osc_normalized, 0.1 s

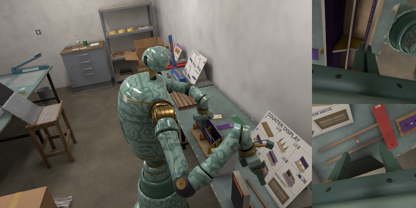R 381 -526 203, 30 -26 -92, -21 -96 21, 60. L 333 -18 109, 0 -1 -100, -100 0 0, 3. Base. Camera -50 -1082 933, 9 87 -48, 98 -17 -13

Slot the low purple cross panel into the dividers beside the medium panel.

[0.000, 0.000, 0.000, 0.000, 0.000, 0.000, -0.09, 0.003, -0.005, -0.013, 0.000, 0.000, 0.000, 1.00, 0.000, 0.000, 0.000]
